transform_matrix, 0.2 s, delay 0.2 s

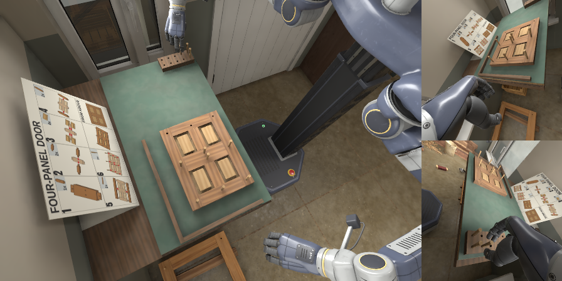R 405 -450 88, 0 0 -100, 50 87 0, 21, tips 15 29 124, 23 65 126, 7 65 125, -10 40 66, -21 39 59. L 434 384 143, 0 0 -100, -71 70 0, 45, tips 14 -17 125, 21 -78 126, 4 -77 126, -13 -78 122, -28 -80 109. Base. Camera 657 256 825, -23 -32 -92, -90 42 8
right matrix: -0.867 0.498 0.000 0.405 0.498 0.867 -0.001 -0.450 0.000 0.000 -1.000 0.088; gripper: 0.021; thumb: 0.015 0.029 0.124; index: 0.023 0.065 0.126; middle: 0.007 0.065 0.125; ring: -0.010 0.040 0.066; little: -0.021 0.039 0.059
left matrix: -0.701 -0.713 0.002 0.434 -0.713 0.701 0.002 0.384 -0.003 0.001 -1.000 0.143; gripper: 0.045; thumb: 0.014 -0.017 0.125; index: 0.021 -0.078 0.126; middle: 0.004 -0.077 0.126; ring: -0.013 -0.078 0.122; little: -0.028 -0.080 0.109
base: 0.000 0.000 0.000

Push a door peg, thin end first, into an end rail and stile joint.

right matrix: -0.868 0.497 0.000 0.406 0.497 0.868 0.000 -0.450 0.000 0.000 -1.000 0.089; gripper: 0.009; thumb: 0.015 0.034 0.124; index: 0.023 0.056 0.125; middle: 0.007 0.060 0.125
left matrix: -0.701 -0.713 0.001 0.434 -0.713 0.701 0.002 0.383 -0.003 0.001 -1.000 0.143; ring: -0.013 -0.079 0.122; little: -0.028 -0.079 0.109
